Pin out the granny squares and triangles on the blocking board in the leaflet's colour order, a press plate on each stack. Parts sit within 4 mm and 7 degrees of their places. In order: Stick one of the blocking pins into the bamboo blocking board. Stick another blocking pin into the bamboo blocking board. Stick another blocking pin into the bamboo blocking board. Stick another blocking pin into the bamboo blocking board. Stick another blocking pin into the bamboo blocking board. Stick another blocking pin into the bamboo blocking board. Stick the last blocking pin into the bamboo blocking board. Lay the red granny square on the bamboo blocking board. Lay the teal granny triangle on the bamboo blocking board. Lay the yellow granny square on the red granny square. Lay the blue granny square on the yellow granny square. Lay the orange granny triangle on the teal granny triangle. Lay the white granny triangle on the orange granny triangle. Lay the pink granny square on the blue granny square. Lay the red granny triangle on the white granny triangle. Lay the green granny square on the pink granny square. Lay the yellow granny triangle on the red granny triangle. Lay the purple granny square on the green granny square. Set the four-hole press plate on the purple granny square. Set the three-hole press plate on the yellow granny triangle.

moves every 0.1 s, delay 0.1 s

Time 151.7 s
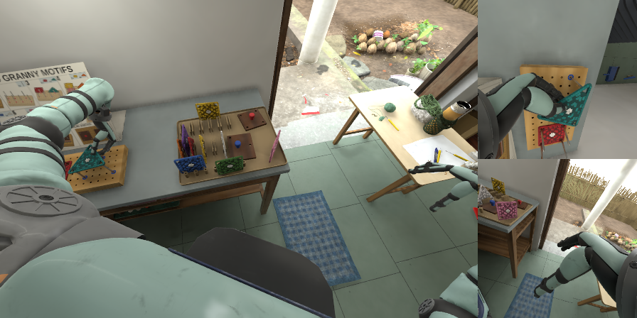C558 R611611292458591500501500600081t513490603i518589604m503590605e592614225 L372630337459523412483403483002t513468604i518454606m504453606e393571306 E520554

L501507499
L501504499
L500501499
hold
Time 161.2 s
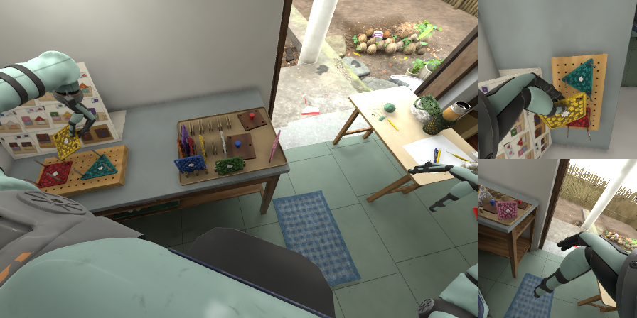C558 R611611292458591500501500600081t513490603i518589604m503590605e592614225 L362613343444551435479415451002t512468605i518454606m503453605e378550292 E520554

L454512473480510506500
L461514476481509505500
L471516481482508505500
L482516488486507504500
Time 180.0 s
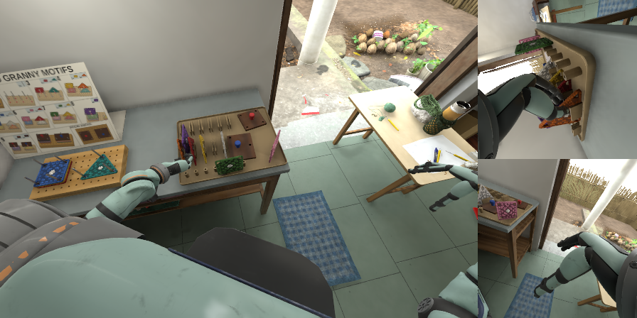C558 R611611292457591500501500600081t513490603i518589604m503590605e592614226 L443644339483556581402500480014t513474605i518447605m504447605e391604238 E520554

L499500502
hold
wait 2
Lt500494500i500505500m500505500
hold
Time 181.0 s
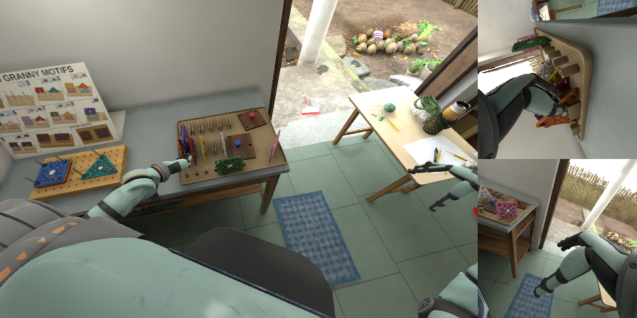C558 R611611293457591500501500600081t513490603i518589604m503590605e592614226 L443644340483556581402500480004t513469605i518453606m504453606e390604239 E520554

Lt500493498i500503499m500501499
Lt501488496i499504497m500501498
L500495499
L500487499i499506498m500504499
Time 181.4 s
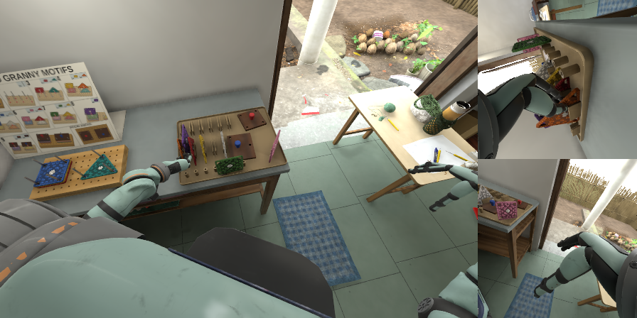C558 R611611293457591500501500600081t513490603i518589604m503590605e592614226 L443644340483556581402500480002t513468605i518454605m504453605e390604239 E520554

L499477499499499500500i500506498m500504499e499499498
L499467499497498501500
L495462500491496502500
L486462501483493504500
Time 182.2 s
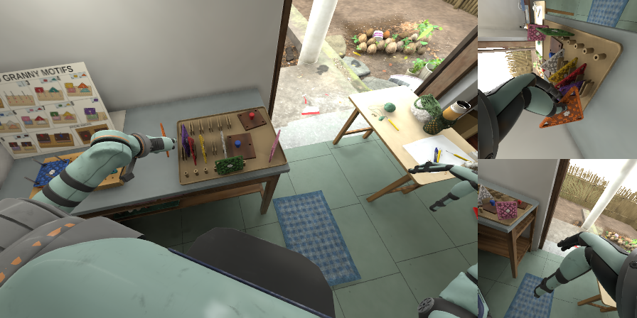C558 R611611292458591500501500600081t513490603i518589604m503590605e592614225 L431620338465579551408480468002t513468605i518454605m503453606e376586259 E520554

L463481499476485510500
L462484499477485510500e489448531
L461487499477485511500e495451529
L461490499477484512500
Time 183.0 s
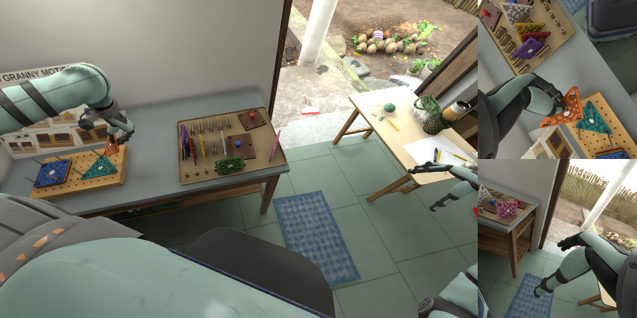C558 R611611292458591500501500600081t513490603i518589604m503590605e592614225 L396611335431566470443425465002t513468605i518454605m503453606e374549284 E520554

L464507498482485517500
L467513498483486518500
L473517498485488518500
L482521499487491516500
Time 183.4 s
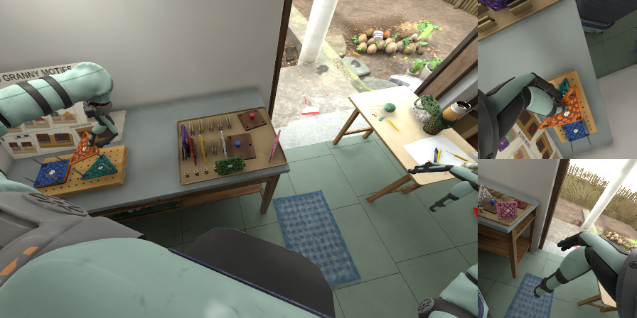C558 R611611292458591500501500600081t513490603i518589604m503590605e592614225 L381614334428539442469408476002t513468605i518454605m503454606e378554291 E520554

L490521499491494512500
L497519499495497507500
L500513498498499503500
L501506498
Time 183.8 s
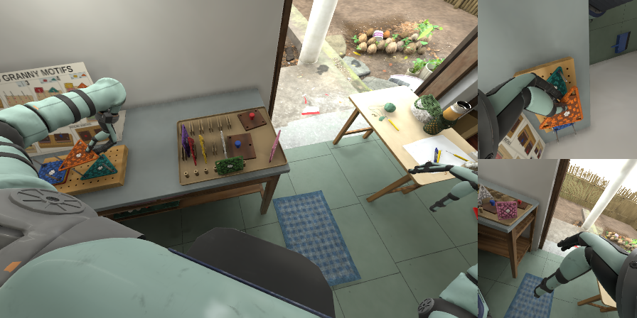C558 R611611292458591500501500600081t513490603i518589604m503590605e592614225 L376622333431517430488401489002t513468605i518454605m503454606e384564298 E520554

hold
hold
hold
hold
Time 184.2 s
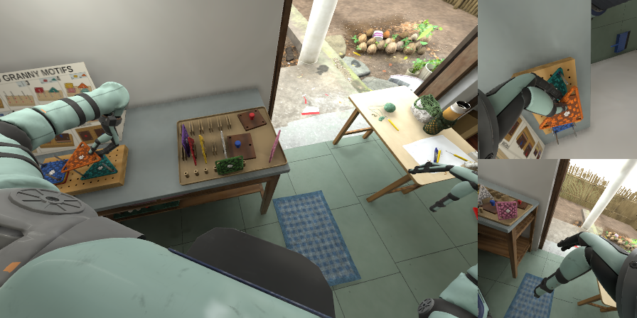C558 R611611292458591500501500600081t513490603i518589604m503590605e592614225 L376624333430516430489401489002t513468605i518454605m503454606e384566298 E520554

hold
hold
Lt500491497m501504497
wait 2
L502498499500505497500
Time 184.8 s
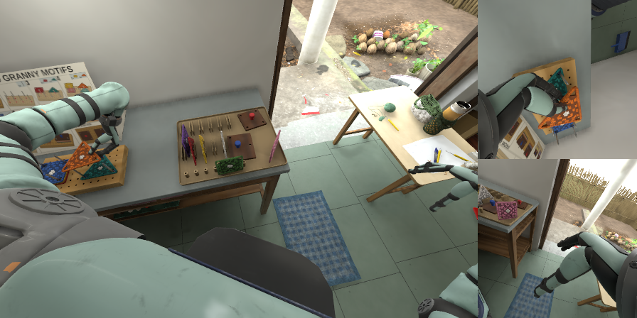C558 R611611292458591500501500600081t513490603i518589604m503590605e592614225 L376624333430516430489401489002t513468605i518454605m504454605e384566299 E520554

L503498499499510495500
L502501499499507497500
L501505499500502499500
L500507499
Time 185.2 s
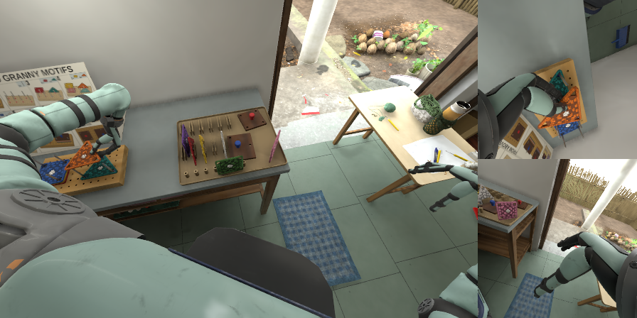C558 R611611292458591500501500600081t513490603i518589604m503590605e592614225 L376625334425519437483402491002t513468605i518454605m504454605e384567297 E520554

L500507499
L500506498
L500507498
L500507498
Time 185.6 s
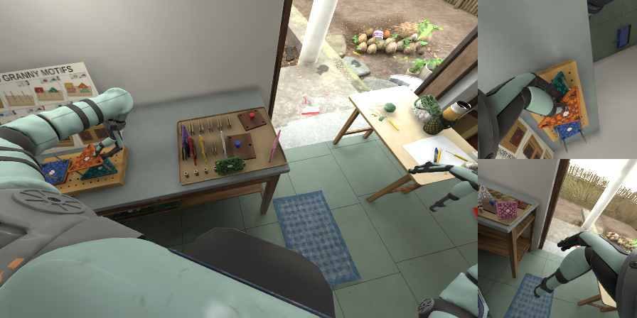C558 R611611292458591500501500600081t513490603i518589604m503590605e592614225 L376629333425519437483402491002t513468605i518454605m504454605e385569297 E520554

L499506498e502510498
L500507499
L501508499
L500504499
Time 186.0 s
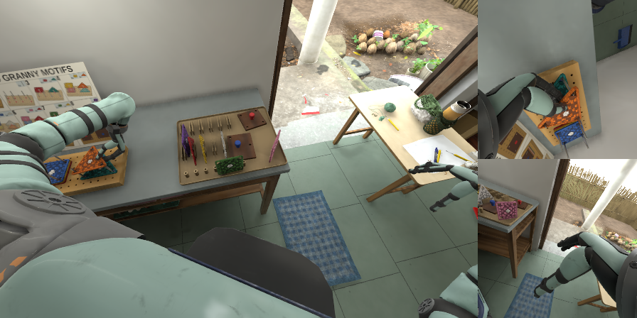C558 R611611292458591500501500600081t513490603i518589604m503590605e592614225 L376633333425519437483402491002t513468605i518454605m504454605e385572297 E520554

L500501499
hold
hold
hold
L500499498505500494500t500496499i500503499m500502499
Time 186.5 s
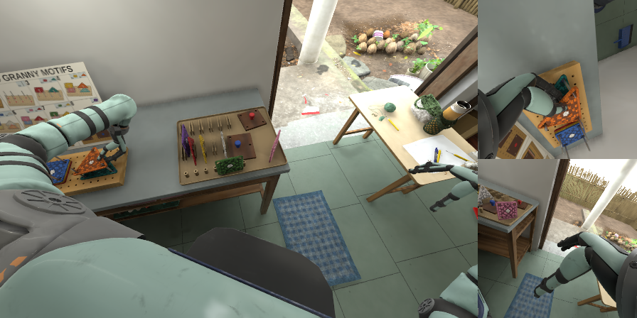C558 R611611292458591500501500600081t513490603i518589604m503590605e592614225 L376634333425519437483402491002t513468605i518454605m504454605e386574297 E520554

L499501498511501488500t500499500i500501500m500501500
L498503498512501488500t500501500i500499500m500499500
L499505498511500488500t500501500i500498500m500498500
L500506499510500489500t500502500i500497500m500497500
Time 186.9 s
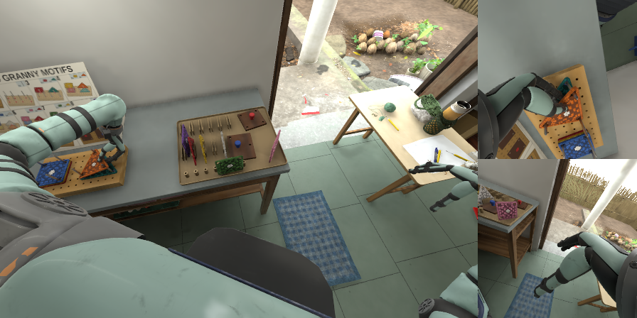C558 R611611292458591500501500600081t513490603i518589604m503590605e592614225 L376637333430542442465409476005t513470605i518452606m504452605e380571289 E520554

L501505500509500490500t500503500i500497500m500497500
L504502502507500492500t500505500i500496500m500496500
L506498504506500495500t500503500
L508496506503500497500
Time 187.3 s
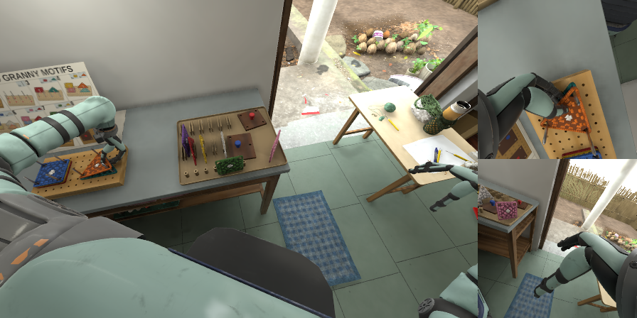C558 R611611292458591500501500600081t513490603i518589604m503590605e592614225 L377639335436556448455417466013t513473605i518448606m504448605e377570285 E520554

L509493507
L507486504501500499500
L506478500502502498500
L514472498505505494500
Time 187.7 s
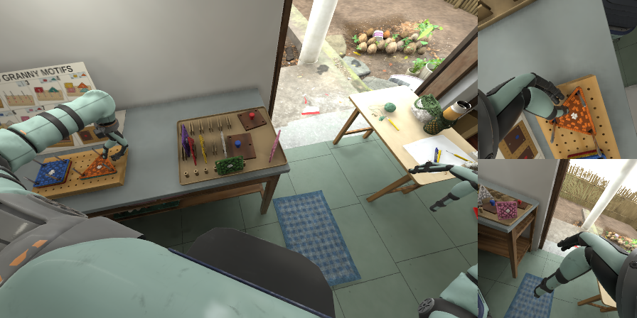C558 R611611292458591500501500600081t513490603i518589604m503590605e592614225 L381633337437559450452419465014t513474605i518447606m504447605e377567286 E520554

L526471497508507490500e491483489
L540474496510508488500e493488489
L550478497511509488500e495493491
L555483498511510488500e498502495
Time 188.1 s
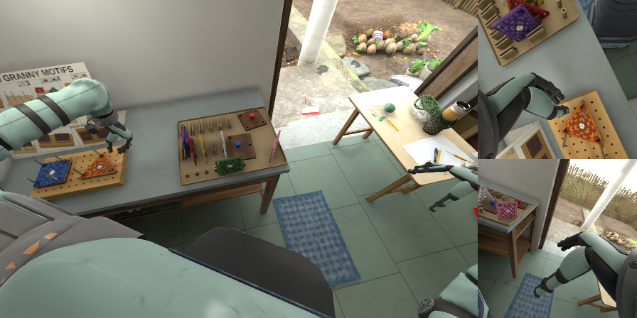C558 R611611292458591500501500600081t513490603i518589604m503590605e592614225 L398623337442575468436434461014t513474605i518447606m504447605e373561281 E520554

L557488498511510488500e501510498
L557491498512510489500e504516501
L558493498512509489500e507521505
L558496498512509489500e510527507
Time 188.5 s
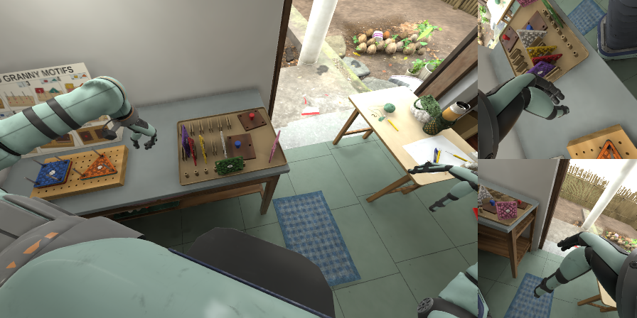C558 R611611292458591500501500600081t513490603i518589604m503590605e592614225 L423620337452587491420453462014t513474605i518447606m504447605e375567282 E520554

L559498499513509490500e514532509
L559501499514509491500e518536509
L558503500515509491500e522539509
L558505501515509490500e527542507
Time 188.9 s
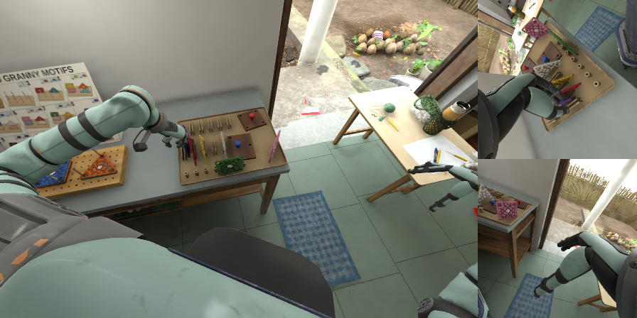C558 R611611292458591500501500600081t513490603i518589604m503590605e592614225 L449621338465592515410471466014t513474605i518447606m504447605e383581286 E520554

L558508501515510491500e531544504
L555511502516509492500e534544498
L551515504517508492500
L541519506516508493500
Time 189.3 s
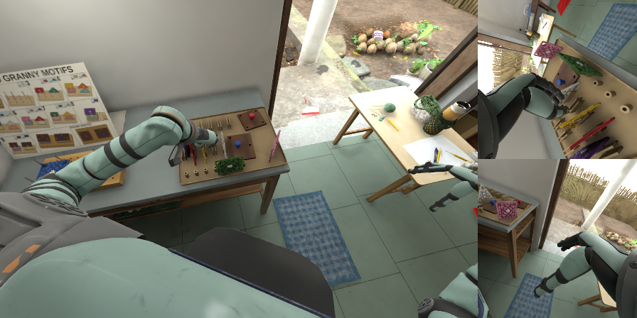C558 R611611292458591500501500600081t513490603i518589604m503590605e592614225 L471625340478590537405488473014t513474605i518447606m504447605e393596287 E520554

L530522506514507494500
L516520507510505495500
L504516507506502497500
L500510504503501499500
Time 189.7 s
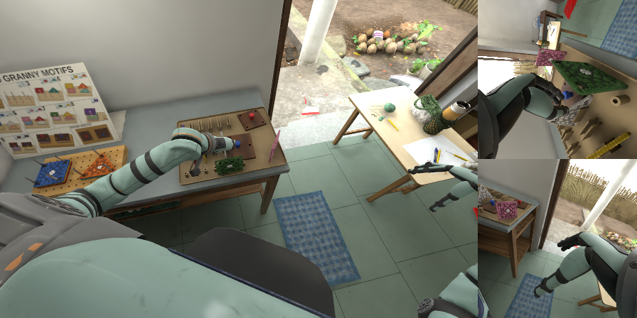C558 R611611292457591500501500600081t513490603i518589604m503590605e592614225 L482635344488583554402499480014t513474605i518447606m504447605e402607281 E520554

hold
L500499500
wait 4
L499499499
L499499500
hold
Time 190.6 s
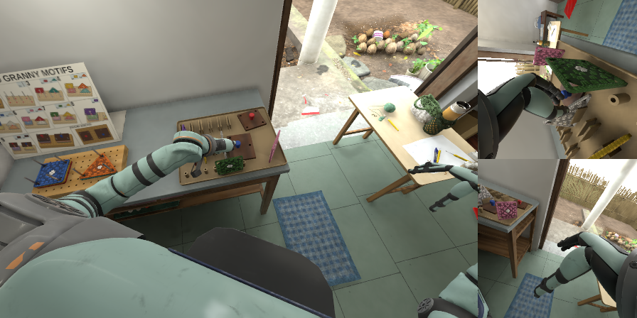C558 R611611292457591500501500600081t513490603i518589604m503590605e592614225 L482636345489583555402500480014t513474605i518447606m504447605e402607281 E520554

hold
hold
L498504503501500500500
L498510507
L498511508
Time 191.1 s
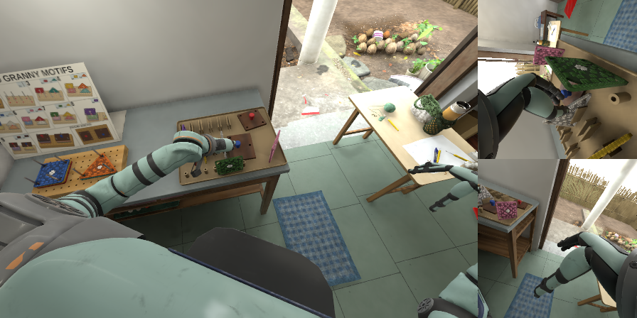C558 R611611292457591500501500600081t513490603i518589604m503590605e592614225 L481638346489582556402500480014t513474605i518447606m504447605e402607281 E520554

L498510507500499500500
L498507505
L499504503
hold
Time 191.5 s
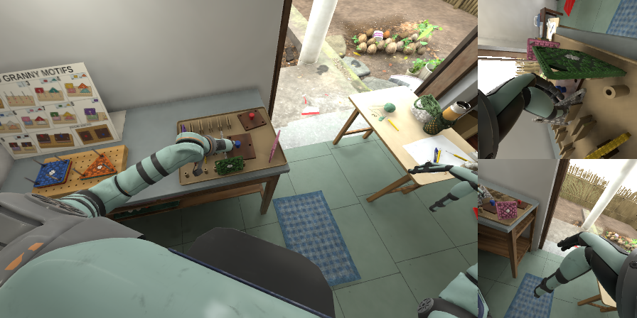C558 R611611292457591500501500600081t513490603i518589604m503590605e592614225 L481642349488582555402500480014t513474605i518447606m504447605e403607281 E520554

hold
L500499499
hold
Lt500495500i499504500m500503500
Lt500493500i499506500m500505500
Lt500493500i500506500m500505500
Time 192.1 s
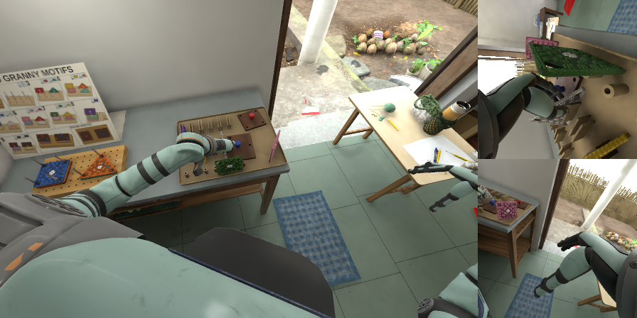C558 R611611292457591500501500600081t513490603i518589604m503590605e592614225 L481643349488582555402500480010t513472605i518449606m504448605e403607281 E520554

Lt500493500i500507500m500505500
L500497499t500498500i500503500m500505500
L499491499t500495498i500504498m500501499
L499483500t501491496i499506497m500501498
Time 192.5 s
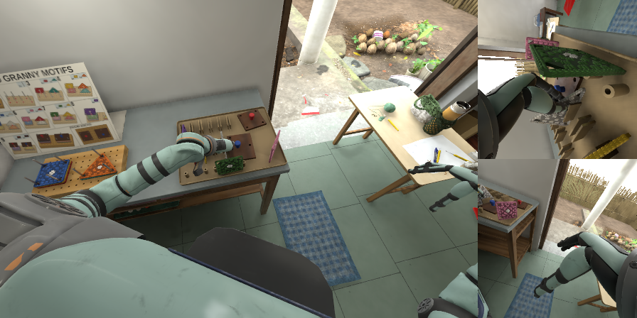C558 R611611292457591500501500600081t513490603i518589604m503590605e592614225 L481642349488582555402500480003t513469606i518454607m504453606e402607282 E520554

L499472500t501487495i500506497m500501498
L499462499i500505497
L500453499t501488497i500504498
L499447499499500500500i499503497m500503499
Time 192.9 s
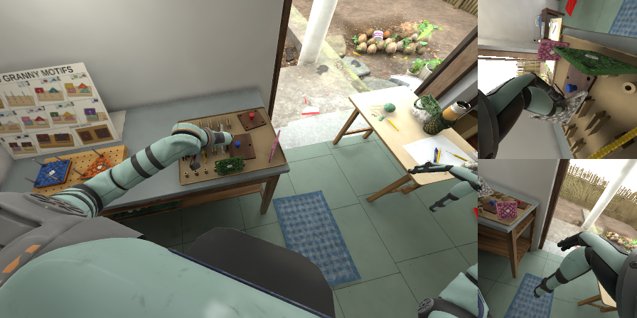C558 R611611292457590500501500600081t513490603i518589604m503590605e592614225 L481631349488582555402500480002t512468605i518456606m504452605e401604285 E520554

L493450499493498500500
L485458499485495501500e492469528
L472470499479493502500t502490496i500507497
L461481498476491503500
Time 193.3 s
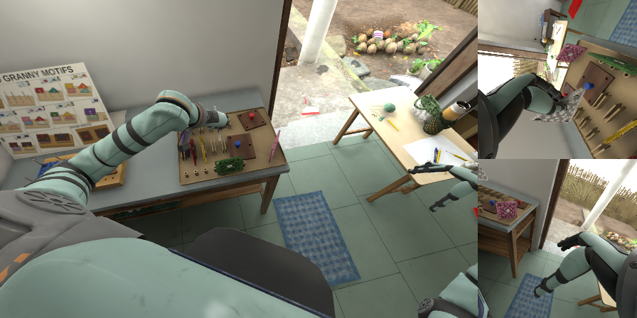C558 R611611292457590500501500600081t513490603i518589604m503590605e592614225 L476609349485590542403496475002t513467605i517452605m503452605e396589298 E520554

L454488496475490504500
L450493495476489505500e476462497
L449496495477489505500e480466494
L449498495477488506500e483467493
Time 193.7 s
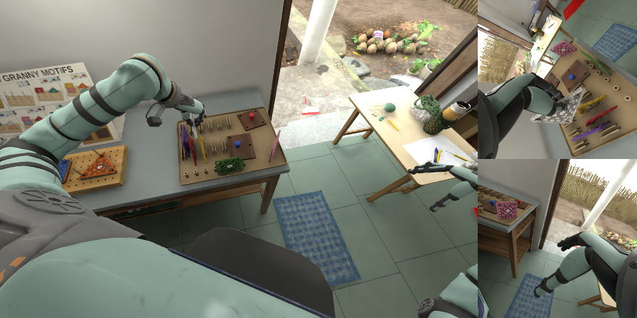C558 R611611292457590500501500600081t513490603i518589604m503590605e592614225 L455605346476597505409479466002t513467605i518453606m503452605e385572297 E520554

L449499496478488508500e486468494
L448501495479488509500e490472495
L447503495480488510500
L447505494481488511500
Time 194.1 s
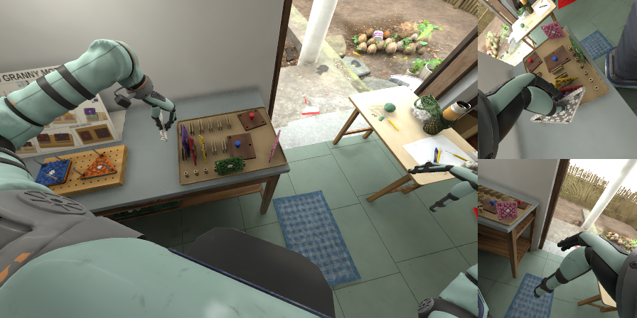C558 R611611292457591500501500600081t513490603i518589604m503590605e592614225 L433606343467589469419457461002t513467605i518453606m503452605e380559294 E520554

L448507494482488512500
L448507494482489513500
L448508494482489514500
L448510494483488515500
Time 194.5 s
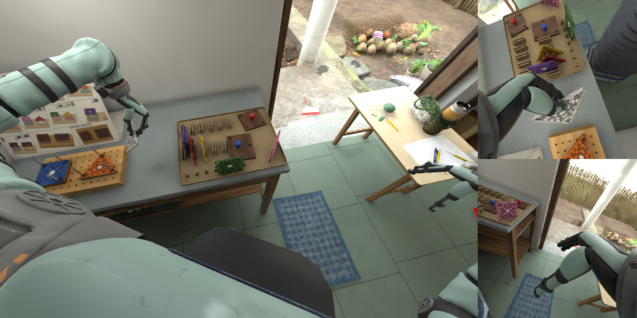C558 R611611292458591500501500600081t513490603i518589604m503590605e592614225 L409609340461570440436433464002t513467605i518453606m503452605e380553295 E520554

L449512494484489517500
L450513493484490518500
L453516493485490518500
L458518494486491519500
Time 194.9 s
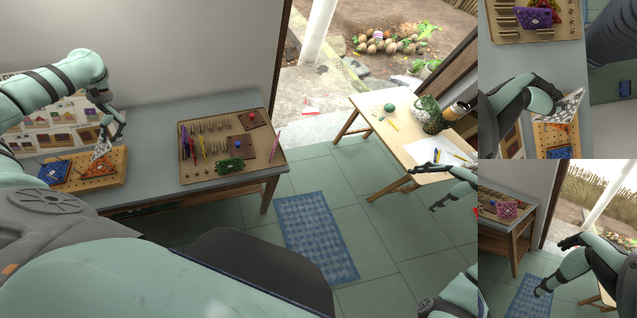C558 R611611292458591500501500600081t513490603i518589604m503590605e592614225 L387614337459542419460412474002t513467605i518453606m503452605e383557299 E520554

L467518495488492518500
L478518497491494516500
L488516497494497511500
L496513497497499506500
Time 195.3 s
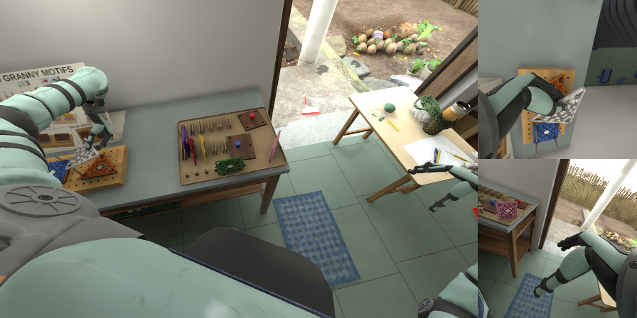C558 R611611292458591500501500600081t513490603i518589604m503590605e592614225 L375621335462518409485402487002t513467605i518453606m503452605e391565306 E520554

L499508498499500503500
hold
hold
hold
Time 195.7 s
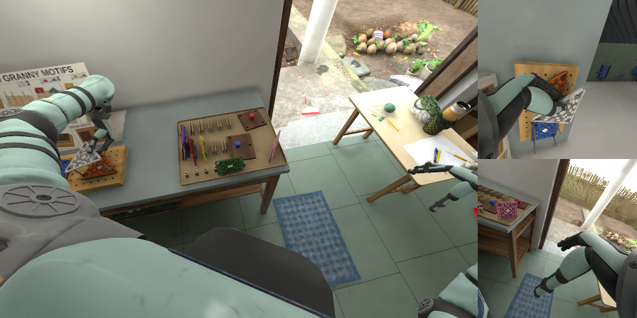C558 R611611292458591500501500600081t513490603i518589604m503590605e592614225 L374625335462515409488401489002t513467605i518453606m503452605e392568307 E520554

hold
hold
hold
L501498498
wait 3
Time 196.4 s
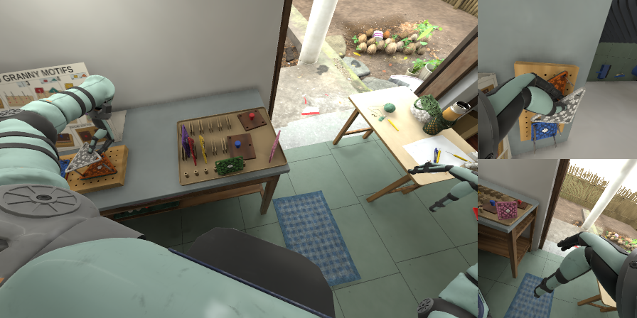C558 R611611292458591500501500600081t513490603i518589604m503590605e592614225 L374625335462515409488401489002t513467605i518453606m503452605e392567306 E520554

L501502499500503503500
L502505499500505505500
L502506498500504504500
L501506498
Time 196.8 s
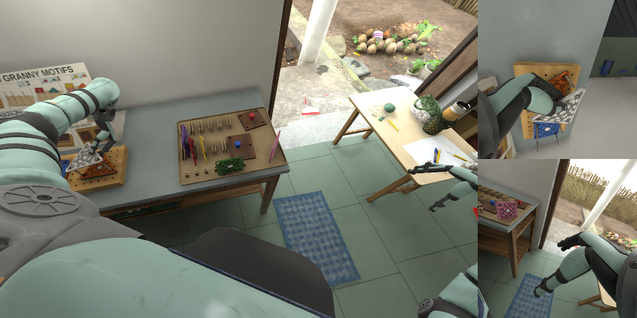C558 R611611292458591500501500600081t513490603i518589604m503590605e592614225 L374627335457513411493401489002t513467605i518453606m503452605e392569306 E520554

L500506498500500500500
L499506498
L499507498
L500507498
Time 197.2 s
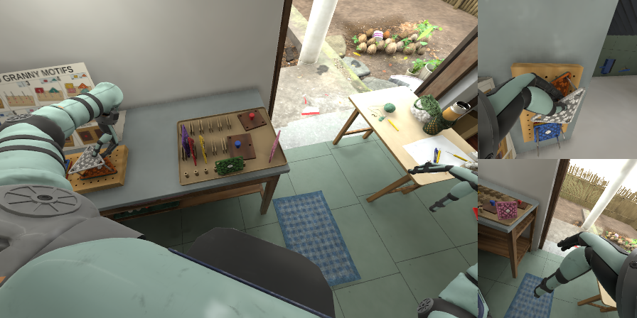C558 R611611292458591500501500600081t513490603i518589604m503590605e592614225 L374631335457513411493401490002t513467605i518453606m503452605e394571307 E520554

L500507499
L501507499
L501504499
L500501499
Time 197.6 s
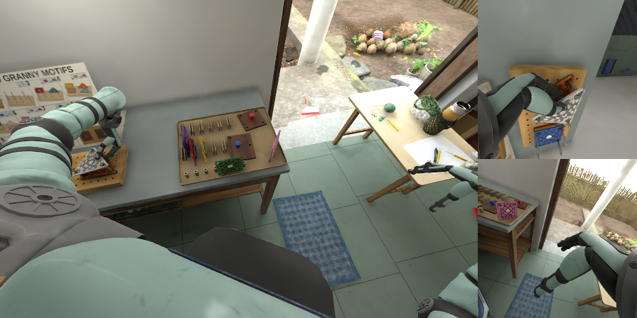C558 R611611292458591500501500600081t513490603i518589604m503590605e592614225 L374634335457512411493401490002t513467605i518453606m503452605e396574307 E520554

hold
hold
hold
L500499498507500495500t501495499i499504499m500502499e487498489
L500500497513500491500t500499500i500501500m500501500
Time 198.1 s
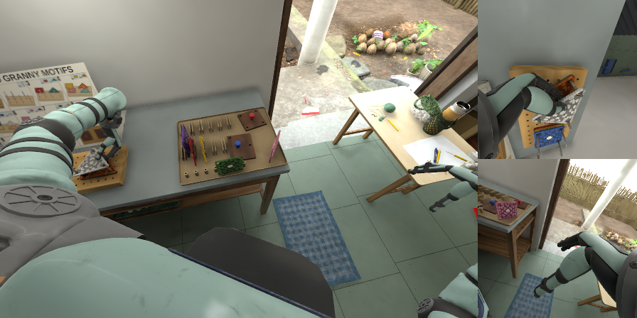C558 R611611292457591500501500600081t513490603i518589604m503590605e592614225 L374635335457518411490402485002t513467605i518453606m503452605e393574305 E520554

L499499496514500491500t500501500i500499500m500499500
L499500497513500491500t500501500i500498500m500498500
L500500499513499491500t500502500i500498500m500497500
L501500501512499492500t500503500i500497500m500496500
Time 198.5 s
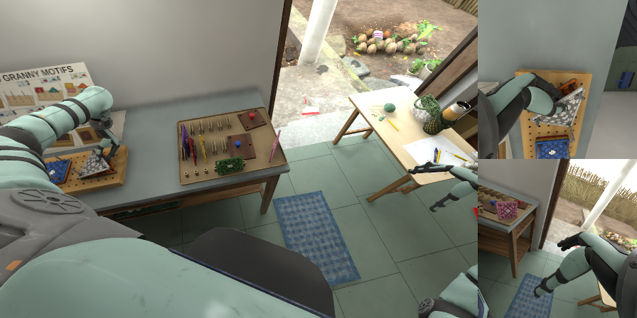C558 R611611292458591500501500600081t513490603i518589604m503590605e592614225 L374636334461541417477409466006t513469605i518451606m503450605e384569297 E520554

L503500503509500493500t500507499i500494499m500494500
L505501505506500495500i500495499
L507498508m500498500
L507494509501500499500t500502500
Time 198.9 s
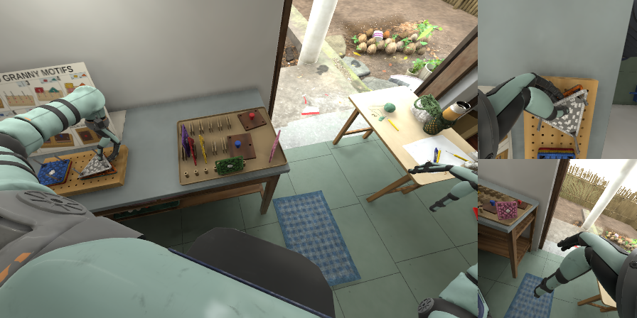C558 R611611292458591500501500600081t513490603i518589604m503590605e592614225 L376637337465551422470415458017t513475604i518446605m503445605e383568295 E520554

L506486505500502498500m500501500
L508480501500504497500
L520477500499507493500
L534478501498510490500
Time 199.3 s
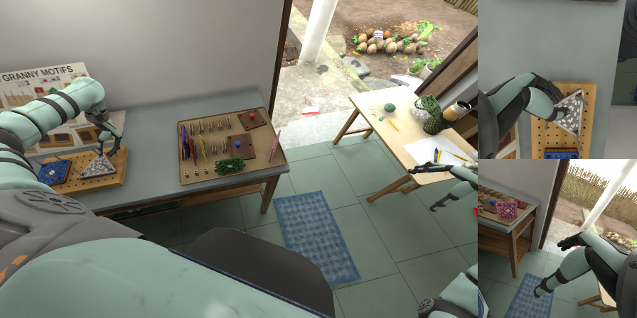C558 R611611292458591500501500600081t513490603i518589604m503590605e592614225 L381630339463553424462416460018t513476604i518445605m503446605e382565296 E520554

L547480503498512488500
L556482504498513487500
L560484505498512487500
L561486505498511488500
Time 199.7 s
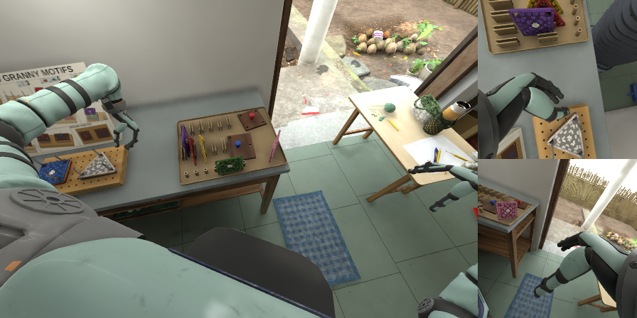C558 R611611292458591500501500600081t513490603i518589604m503590605e592614225 L404623341459558430441424472018t513476604i518445605m503446605e385564300 E520554

L561488504499512488500
L561489504500512488500
L562490504500511488500e524515519
L562491504501510488500e527517520
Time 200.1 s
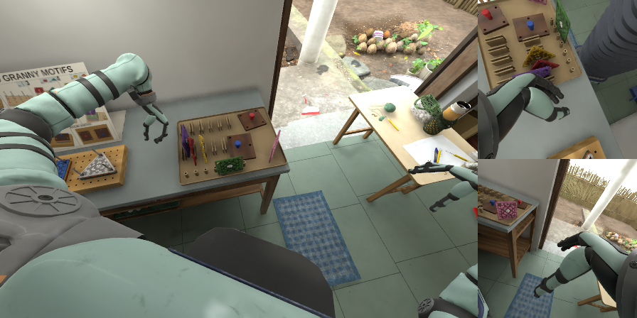C558 R611611292458591500501500600081t513490603i518589604m503590605e592614225 L431619344457565438425436485018t513476604i518445605m503446605e393568308 E520554

L561492505501510488500e530515520
L561492504501511488500e533514520
L561493504502510488500e536513518
L561494503502510488500e539513517
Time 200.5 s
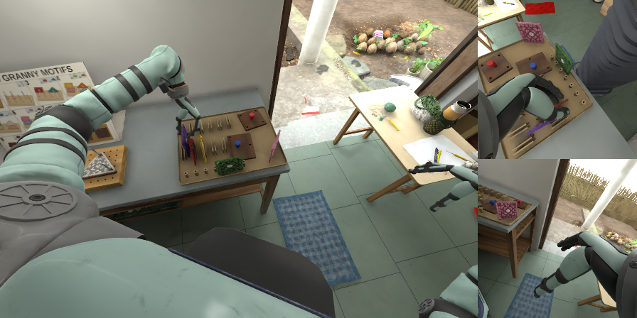C558 R611611292458591500501500600081t513490603i518589604m503590605e592614225 L458616346460574446413451497018t513476604i518445605m503446605e408574316 E520554

L560495503502510488500e542513515
L560496504503510488500e545513513
L560496504504510488500
L560497503504511488500
